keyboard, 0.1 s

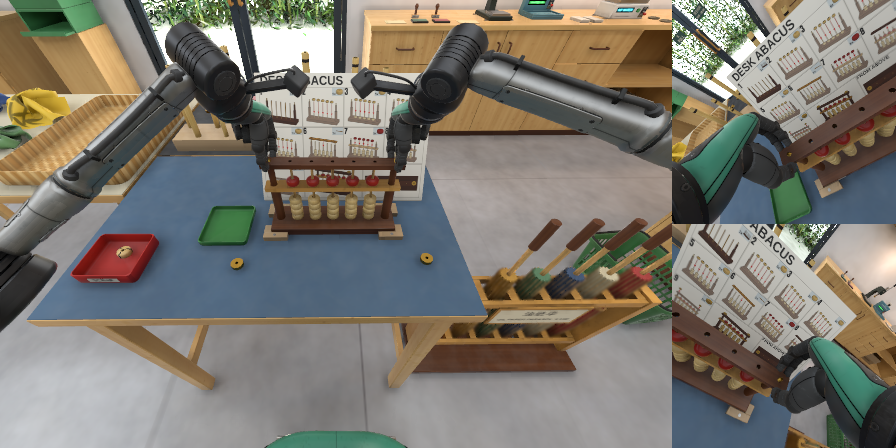R 120 293 443, 0 100 0, 0 0 100, 23, tips 15 26 124, 23 64 125, 6 64 125, -10 42 56, -22 41 52. L -136 291 440, 0 100 -1, 1 -1 -100, 23, tips 15 -27 124, 24 -66 125, 6 -66 125, -10 -43 56, -22 -42 51. Base. Camera 475, 0 74 68, 100 0 0

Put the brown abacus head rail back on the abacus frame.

R> f2 x15 L> f1 x15
